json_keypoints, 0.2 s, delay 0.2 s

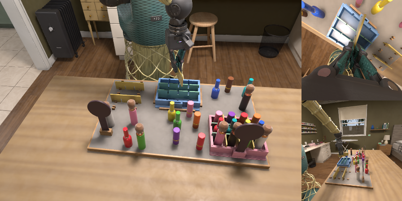R 626 16 156, 5 0 -100, 5 -100 0, 3. Camera 1295 -151 679, -69 6 -72, 13 99 -5
{"arm": {"points": [620.5, 16.6, 276.0, 625.9, 27.8, 156.1, 627.0, 4.7, 156.2]}}

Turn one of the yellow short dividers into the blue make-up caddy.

{"arm": {"points": [641.2, 67.8, 249.9, 651.5, 75.7, 130.2, 646.4, 56.4, 130.2]}}
